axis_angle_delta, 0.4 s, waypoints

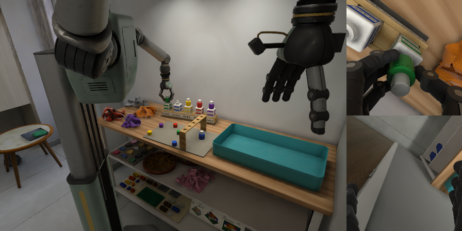R 515 -383 511, 0 0 -100, 0 100 0, 126, tips 0 -75 145, 23 74 147, 0 74 147, -23 74 147. L 216 758 136, 0 0 -100, -100 -7 0, 31, tips 0 21 144, 23 -16 145, 0 -27 147, -23 -15 145. Base. Camera 289 -753 670, -2 91 -41, 100 0 -5

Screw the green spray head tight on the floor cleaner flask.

right position: 0.0 0.0 0.0; rotation: 0.70 -0.71 0.01 0.1
left position: 0.1 0.2 0.0; rotation: 0.00 0.00 -1.00 50.7; gripper: 1.6; thumb: 0.0 -0.1 0.0; index: 0.0 -0.3 0.1; middle: 0.0 0.7 -0.1; ring: 0.0 -0.4 0.1
base: 0.0 0.0 0.0
